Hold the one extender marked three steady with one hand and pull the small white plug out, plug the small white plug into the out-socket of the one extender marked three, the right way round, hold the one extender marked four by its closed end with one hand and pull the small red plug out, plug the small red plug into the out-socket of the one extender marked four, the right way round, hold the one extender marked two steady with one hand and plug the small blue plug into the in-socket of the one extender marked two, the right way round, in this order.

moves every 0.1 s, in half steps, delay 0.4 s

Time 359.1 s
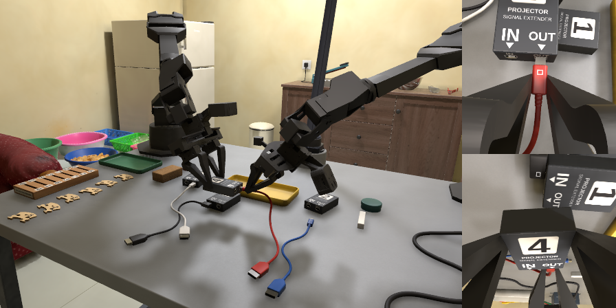C516 R498567427548584475546500589044 L513569424444580521553515584010

hold
hold
R597458517 L468448614
R571462508492492491500 L475454580502512510500
R540468498493494495500 L485460540500506508500
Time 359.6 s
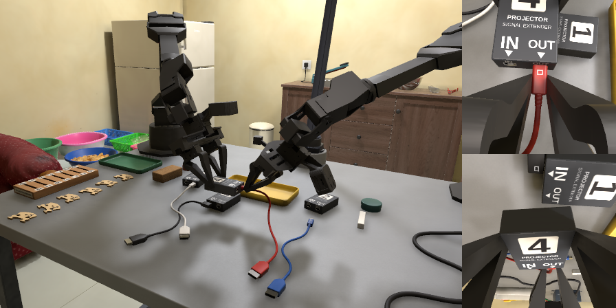C516 R499567427549583474547499588044 L513568424443579522553515584010

R513474491494498499500 L495466505497502505500
R489480486492500502500 L502470477495498503500
R483482485 L502470469495496503500
R483480485 L500468469
R491476487494502499500 L496466482497498507500
R500474490 L495462493
R502472491 L493462497499500506500
R502472491493500497500
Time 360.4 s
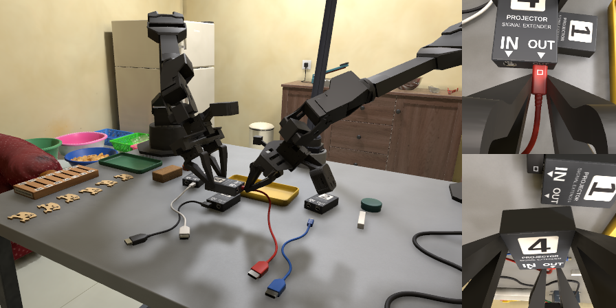C516 R499567427549584474547500588044 L513569425444580521553515584010

hold
hold
hold
L495454497498500509520
R502472491 L501442494
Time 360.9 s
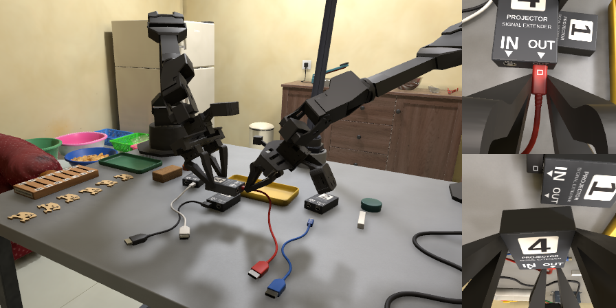C516 R499567427548584474547500588044 L513569425445581521553514584010

R507470493 L522424487
R509470494494504499500 L550404476
R509474492494520501500 L587394454496500509500
R515476491494540501500 L612404437
R529478494494560501500 L615432441
R538478497494572501500 L595452457499496504500
R538484497495578503500 L559462480
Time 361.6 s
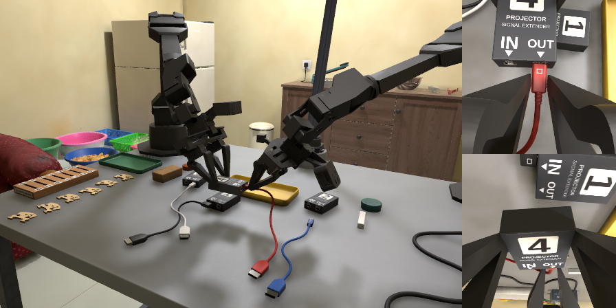C516 R501567427549583475546500589044 L516566425446581522554514583017

R534492497493580507500 L529468494
R531488492491580508500 L509468502
R533484489487580509500
R536484487487578509500
R536482487487578509500
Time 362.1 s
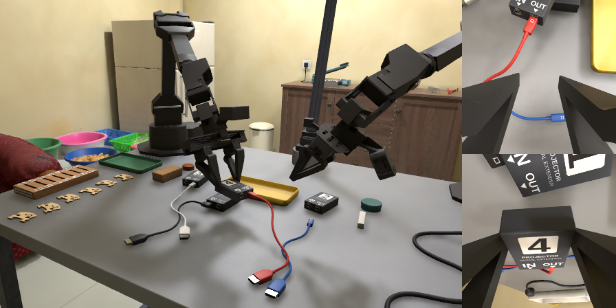C516 R504570427533586461580497560044 L536558414445581520553515584030

R539482490491576506500
R540484496493576504500
R540490498494572501500
R541500500494564501500
R532518498494546501500
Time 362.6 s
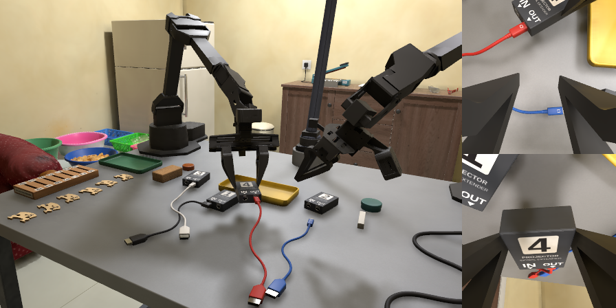C516 R510572427500586449600500501044 L537558414445581520553515584030

R522530496494526499500
R511530496496512499500
R505520495498504500500
R505506495
hold
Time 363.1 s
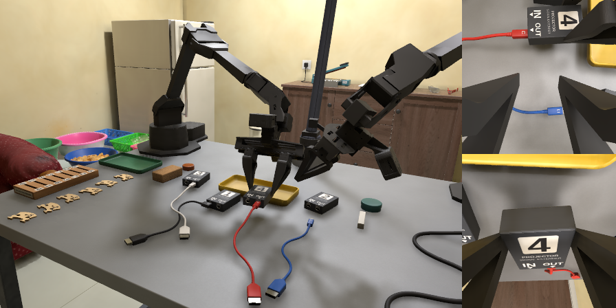C516 R517575428474585454588502453044 L537558414445581520553515584030

hold
R507486495496498499515 L498466498497500507497
R507476495 L498468498
R509444494495500495500 L496476499493506504500
R511408494494502491500 L496486499485514499500
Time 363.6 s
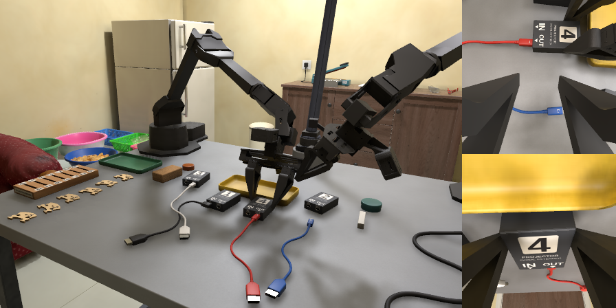C516 R517581429470585456585503448044 L537558414445581520553515584030

R509382492498510478500 L496492503472530493500
R504368491501518465500 L495498507459542488500
R491394496511532451500 L498506509452552483500
R478424500517542442500 L500508508447556480500
R476442505521550433500 L501508506445558478500
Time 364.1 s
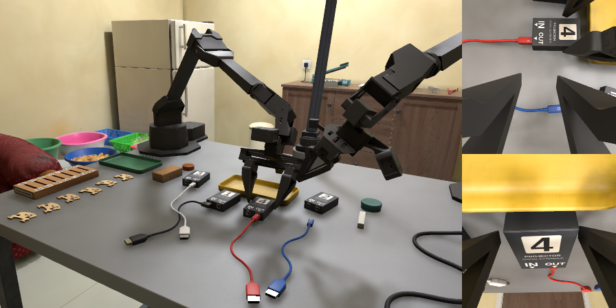C516 R517580429469585458585505448059 L538558414447582520555516582027

R479448506523552430500 L503508504443558479500
R482450510522552428500 L505510505443558479500
R482450512522550428500 L507512507445558478500
R482450512522550428500 L509514506445558478500
R481450508522550428500 L511514506445558478500
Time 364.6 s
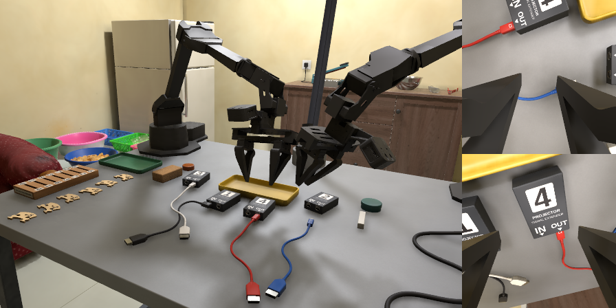C516 R515568431488595472571489431059 L539562415463592508581528552027

R483452505521550431500 L509516506445558478500
R484450503521552431500 L505514507445558480500
R486448503521552431500 L503512505445558480500
R486446503521550433500 L503510505447556482500
R485448499515542442500 L503506504456548484500
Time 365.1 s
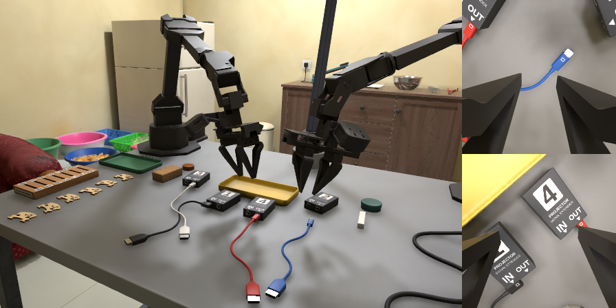C516 R511566434526596489534480408059 L541566417476596484597525504027

R489454498509532455500 L500502502467536488500
R495460497502520471500 L498498500480522494500
hold
hold
hold
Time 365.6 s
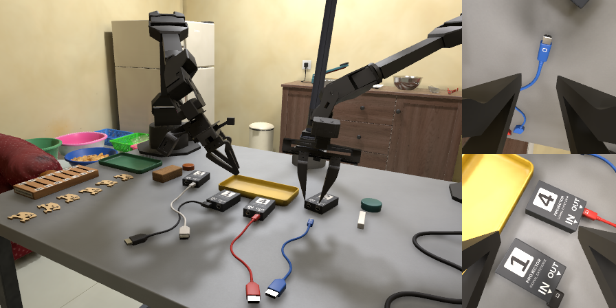C516 R507562436562578490493492401059 L543570418478588459592505461027

L496506501
L494520501
L496540503
L496552503
L496546503
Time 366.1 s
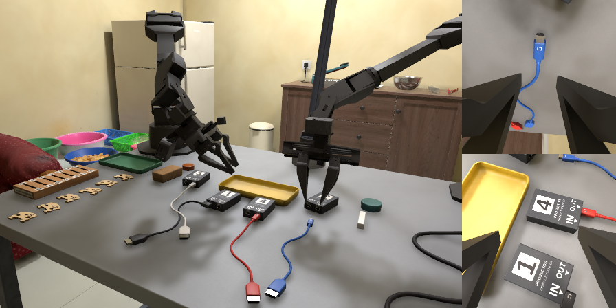C516 R506561436570571487484497401059 L543571418477586454588499453027

L496532503
hold
L495502503
hold
hold
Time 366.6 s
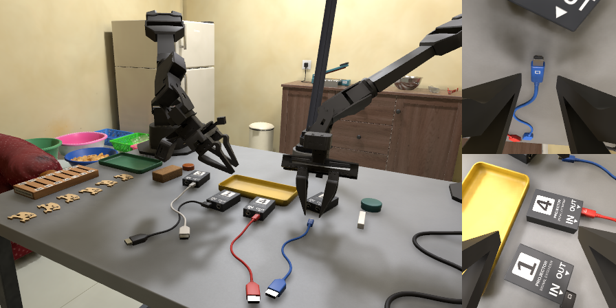C516 R506561436570571487484497401059 L543579418477586454588499453027

L494494501
L492492502
L492492502498500502500
L491490504
hold
hold
L488488502
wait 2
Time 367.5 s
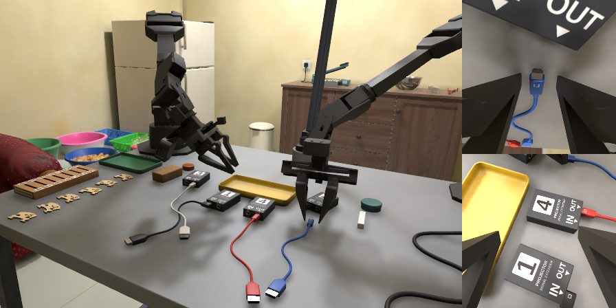C516 R506561436570571487484497401059 L543581418477585453588498453027

L489488504
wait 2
L489458504500500508500
L489428506500502510500
L489408508
L487396509498500513500
L487416507
L489438504
hold
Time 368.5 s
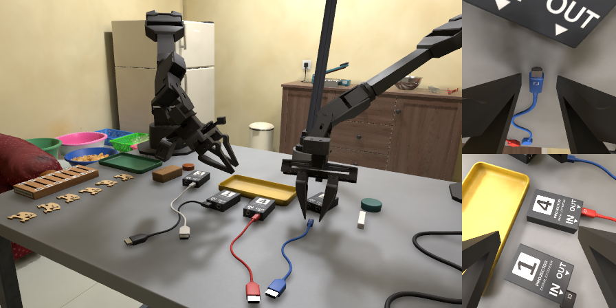C516 R506561436570571487484497401059 L544579419477586453588498453027

hold
L490488500501502504500
L491514498500502502500
L491534496
L493550493
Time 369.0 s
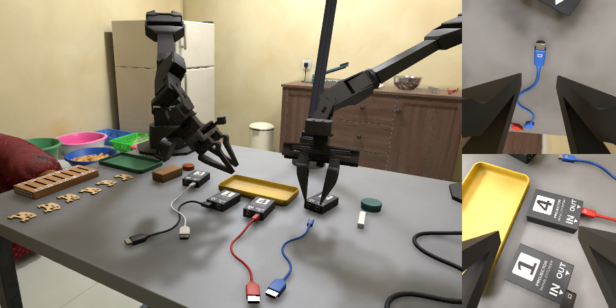C516 R506561436570571487484497401059 L544571419477585453589499454027

L495544493
L497528495500500500500
L497512495
hold
hold
hold
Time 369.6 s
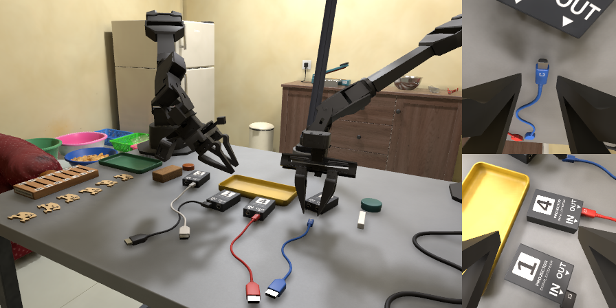C516 R506561436570571487484497401059 L543579419476585454588499453027

R499468494493500497471 L495494497498500502473
hold
hold
hold
hold
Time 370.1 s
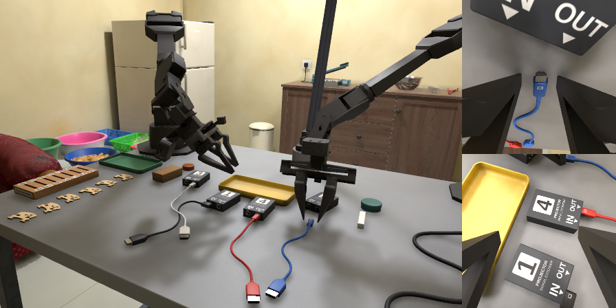C516 R506561436570571487484497401059 L543581419477586454588498453027

hold
L495488495
R501470494 L491460494499502506500
L487430494500506508500
L491410498500516508500
R502470491 L495398503498530509500
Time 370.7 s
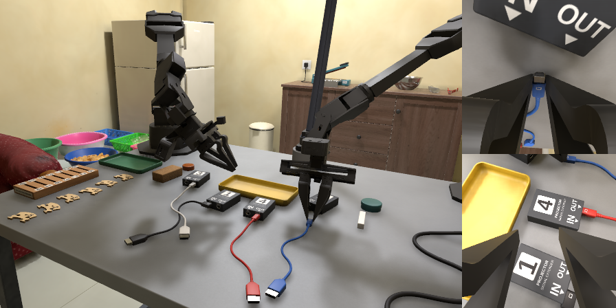C516 R506561436570570487485498401030 L543581419477585453588498453010

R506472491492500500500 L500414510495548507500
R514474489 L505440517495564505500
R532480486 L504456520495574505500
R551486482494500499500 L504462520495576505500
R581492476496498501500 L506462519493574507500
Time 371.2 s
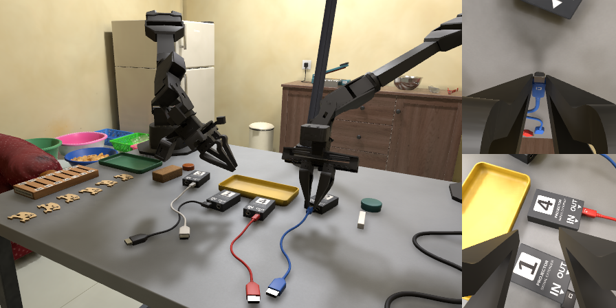C516 R506561436570570487485498401030 L543573419472585456582497443010

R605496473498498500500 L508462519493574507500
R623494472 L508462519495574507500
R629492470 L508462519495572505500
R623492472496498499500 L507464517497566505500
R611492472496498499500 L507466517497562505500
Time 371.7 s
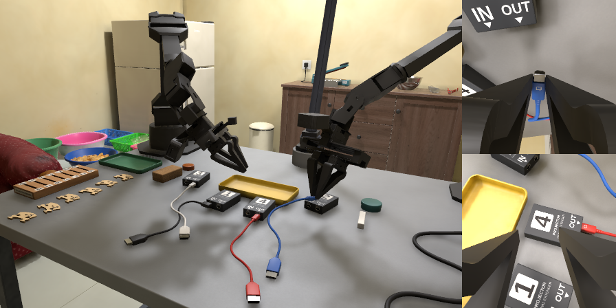C516 R514561434569571487484497401030 L545569424455585472541492409010

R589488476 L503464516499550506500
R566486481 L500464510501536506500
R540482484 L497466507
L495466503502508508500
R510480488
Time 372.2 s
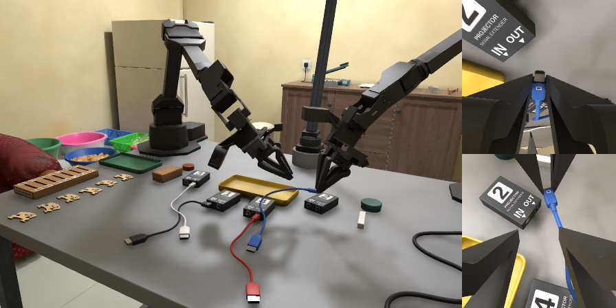C516 R537564429569572489485499401030 L548568427448585494487486402010

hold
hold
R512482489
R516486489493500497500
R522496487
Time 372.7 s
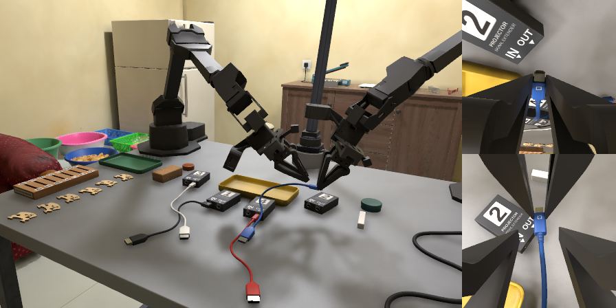C516 R543564428569572489486498401030 L549567429448586502475487404010

R524502489493498497500
R522502489
R518496488
R514490489
hold
hold
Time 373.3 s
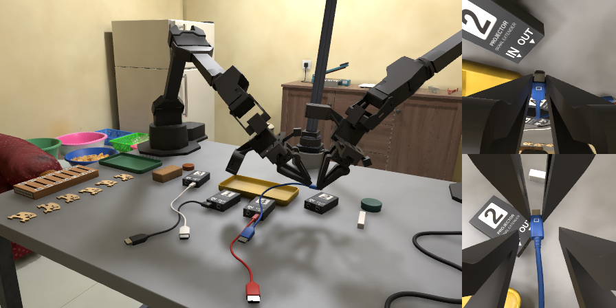C516 R545566427568572488486497401030 L549567429448585502475487404010

hold
R509478492495500497470
hold
hold
hold
hold
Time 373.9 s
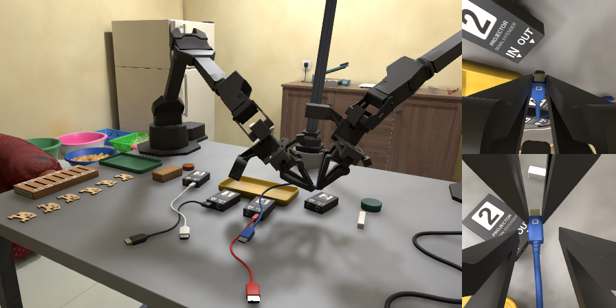C516 R546569426568572489486497401030 L549567429448585502475487404010

hold
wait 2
R503470493 L492470500499500506540
R497462495493502495500 L494472499499500506540
R477458498489508484500 L506470499499498506540
R454456505484514471500 L516468501500492508540
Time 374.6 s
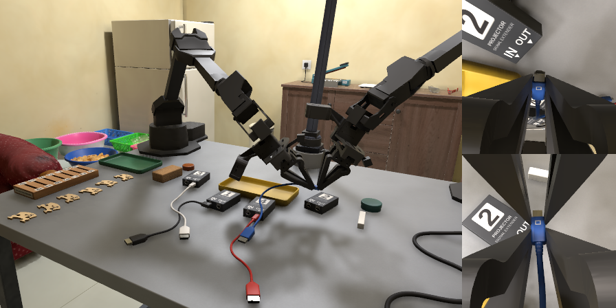C516 R546568426568572489487497401010 L549567428448585502476487404010

R438446504482522461500 L524468509502476510536
R433446501484528460500 L524474518502460512500
R453452497488524470500 L516484531504446511500
R477456498 L510494539504438509500
R495458497 L502498540502436510500
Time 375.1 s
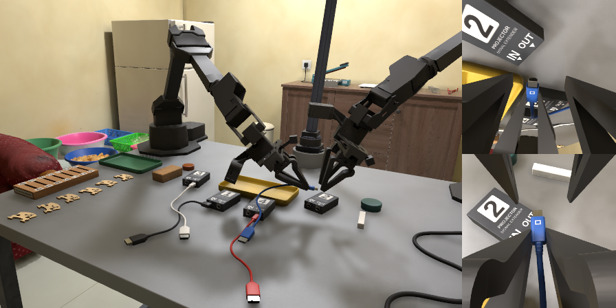C516 R543569428573567485485494401010 L551566428448586501478488403044

L497498537500436508500
L499500535497438507500
L502504530499438504500
L496496523497448507500
L495494515497462505500
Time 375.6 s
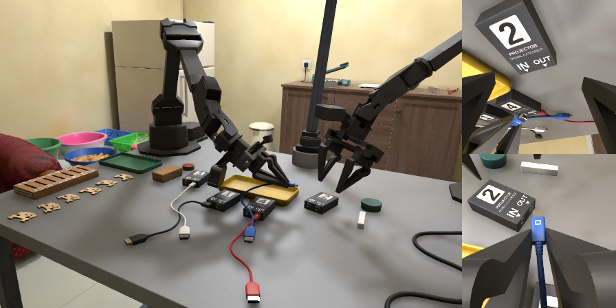C516 R535568429579555474473493404010 L555567435449584483526496403066

L493490507497480505500
hold
hold
hold
L493502504500500502500
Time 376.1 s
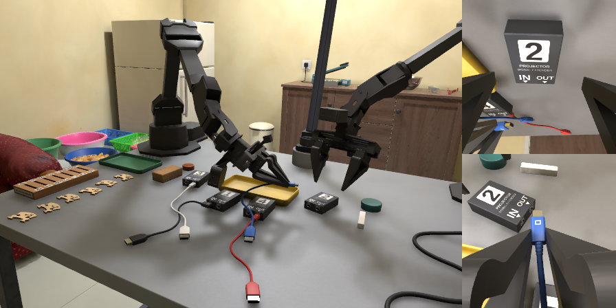C516 R535568429579555474473494404010 L556570440458584465561498421066

L495518505
L496538509
L496552513500502502500
L496550513
L498536511500504500500
hold
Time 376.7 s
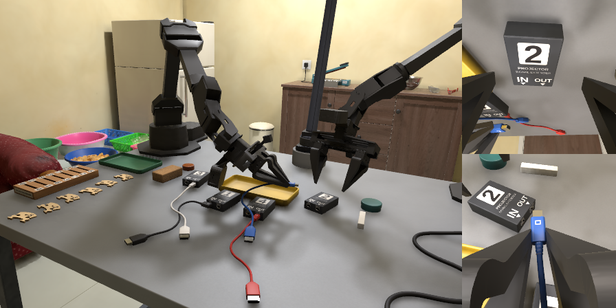C516 R535568429579555474473494404010 L556571440458584464563498422066

L498506502
hold
hold
L496496501500500502460
L496496501500500502460
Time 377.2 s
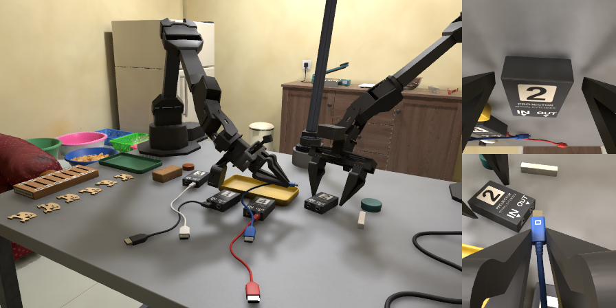C516 R535568429579555474473494404010 L556580442458584464563498422066

L496496501500500502460
L496496501500502502460
L496496501500502502460
L496496501500502502490
L496490501500502502490
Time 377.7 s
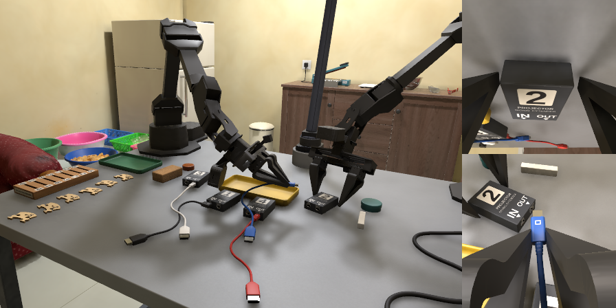C516 R535568429579555474473494404010 L556580442458584465562498422055

L493462497501502504490
R502458491 L490430492500508508500
L494412479498524509500
L497408464498542509500
L506430448497562505500
R504460491 L510450437496572503500
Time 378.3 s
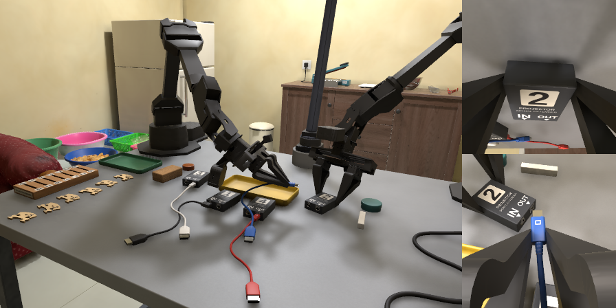C516 R535568429579555474473494404010 L557580442459584465561497421044

R510466488493500497500 L510462435495572503500
R517476484496500499500 L508468435495568505500
R528480478500500498500 L508474435497564505500
R542486473502502500500 L505480434501562504500
R546484473504502499500 L502480436505556503500
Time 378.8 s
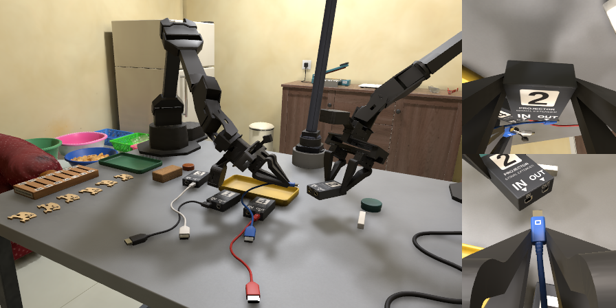C516 R535568429579555474473494404010 L558570434450584480524491403044

R544480473 L494478448507546503500
R534478477498500498500 L493482467507532503500
L490482482
R512478487 L490484492
R508480490496500499500 L489484496501502504500
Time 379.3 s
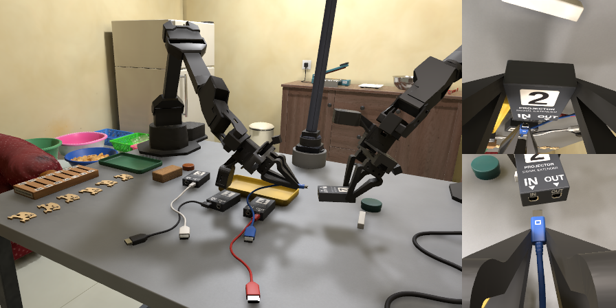C516 R540567426579557475471498404010 L561569420448585503472486405044

hold
hold
R511480492497502496500
R515478491501504494500
R517480493503504493500
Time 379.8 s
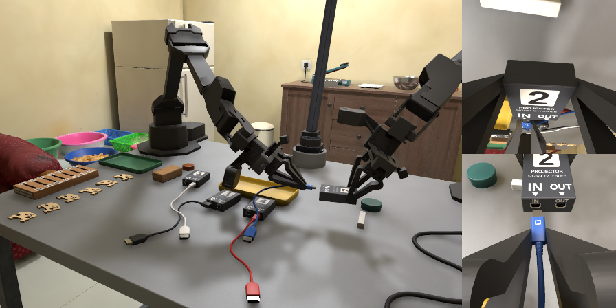C516 R543567424578557475471498404010 L561568418449586511462489408044

R519482494503504493500
hold
hold
hold
hold
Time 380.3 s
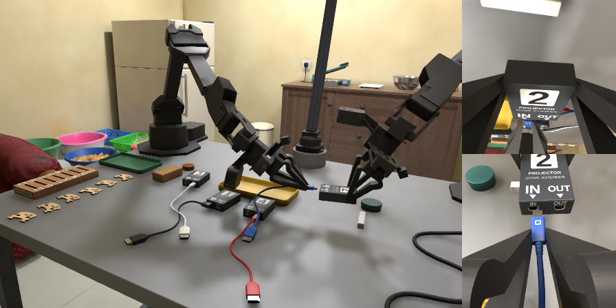C516 R544567424578557475469501405010 L561568418449586511461489408044

R507474495
R509470496496500499500
R509470496496502499500
R513468495
R518464496 L489484498
R520464500491498496500 L490480500499502504500
R520462500 L490480502
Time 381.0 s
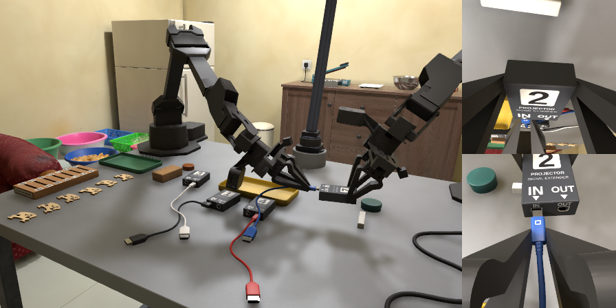C516 R545568424579557476469503405010 L561568418449586511461489408044

hold
hold
R504456487494502491500 L482478514502504508500
R493450477494502489500 L478476525502508510500
R493446475495504487500 L474474534502510510500
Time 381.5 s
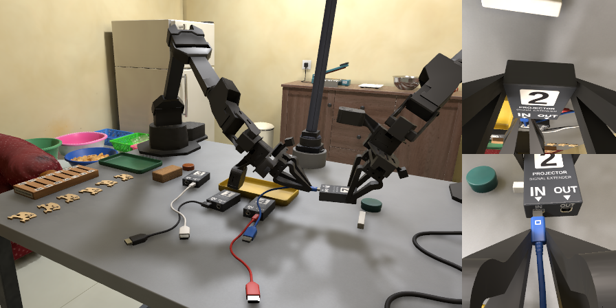C516 R545568424578558475469502405010 L562568418450586511461489408044

R503446483 L474476542
R541448512494496489500 L469472541502508510500
R580446543494488489500 L464466544504506511500
R597446556494484489500 L460464547
R604444563494482489500 L459464551502508512500
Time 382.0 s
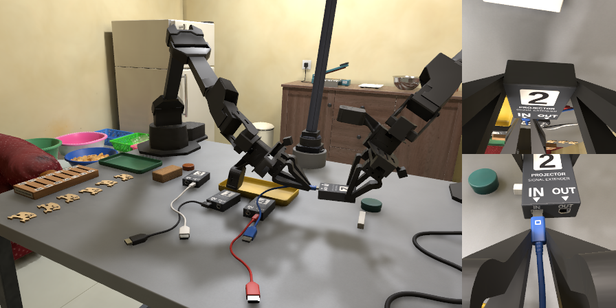C516 R545567424579556476469503405010 L561567418448585512462490408044

R607444564
L460464547502506512500
hold
R595448557 L463466542
R566454536494488491500 L471470528500504510500
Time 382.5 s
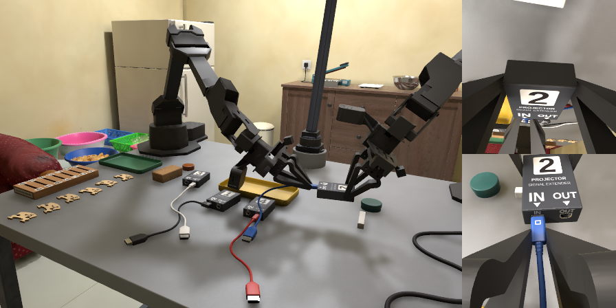C516 R546567425580555476469504405010 L560567419448584513462491408044

R533460514493494495500 L482474512499504506500
R507466495493500497500 L491480498497502505500
R484472481494504499500 L500484488495502503500
R479472478 L499486484495500503500
L499484484
R489470484 L496482489497500505500
R496466489495502497500 L493480493
R498466490 L491480494
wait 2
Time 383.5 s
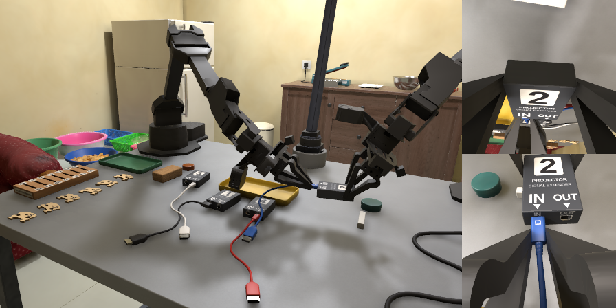C516 R546567425580556476469503405010 L561567419449585513461491408044

R500458492493500495540 L493482495499500504500
R499450494493500495540 L495482495
R493436497493500497540 L495480497
R487420498493500497540 L494476501499494506500
R484410501491500498536 L490478512500480508500
R482412502 L489480527500462508500
R486428501 L484480542498446511500
L480482553498438511500
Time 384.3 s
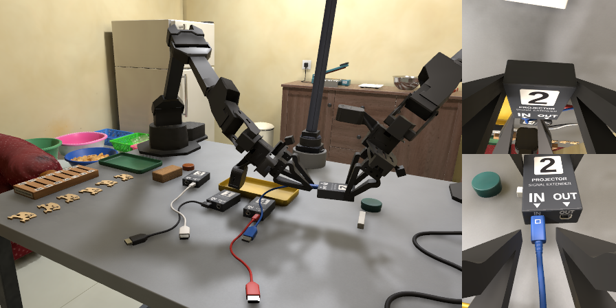C516 R546567425579556477469504405030 L561567419449585513461491408044

L477486558498438511500
L475488558498440509500
L476492556497442507500
L478496555495440507500
L480504551493438507500
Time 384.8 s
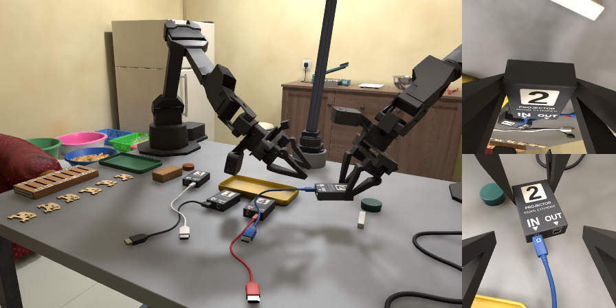C516 R543559426579556476469503405066 L560568424447585500491495401044

L479508547491440508500
L481520538493450505500
L487538527494468501500
L491546516496482501500
L491536506
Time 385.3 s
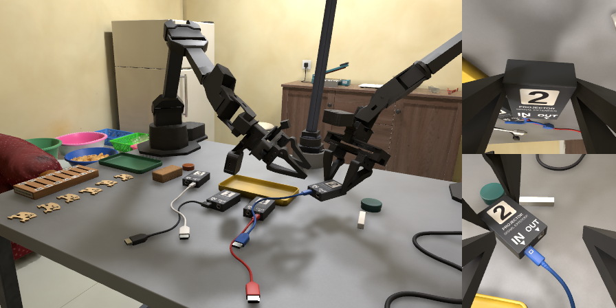C516 R543559426579556477470503405066 L558570437451584477542500409044

L490518502
L490504500498502502500
hold
hold
hold
